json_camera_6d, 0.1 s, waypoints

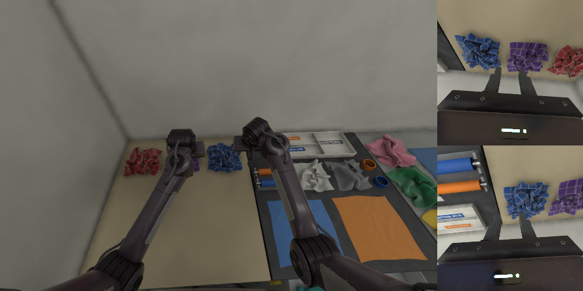R 107 26 757, -4 34 94, -100 2 -5, 34. L -105 43 733, 1 28 96, -100 6 0, 34. Base. Head 0 49. Camera 1587, 0 -66 -75
{"right": {"position": [0.107, 0.026, 0.757], "rotation": [0.033, 0.939, -0.343, -0.999, 0.016, -0.052], "gripper": 0.034}, "left": {"position": [-0.105, 0.043, 0.733], "rotation": [0.056, 0.958, -0.281, -0.998, 0.057, -0.004], "gripper": 0.034}, "base": [0.000, 0.000, 0.000], "head": [0.001, 0.849]}

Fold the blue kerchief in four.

{"right": {"position": [0.106, 0.050, 0.783], "rotation": [0.033, 0.940, -0.340, -0.999, 0.019, -0.043], "gripper": 0.034}, "left": {"position": [-0.105, 0.067, 0.760], "rotation": [0.067, 0.958, -0.279, -0.998, 0.069, -0.003], "gripper": 0.034}, "base": [-0.001, 0.000, 0.000], "head": [-0.006, 0.849]}
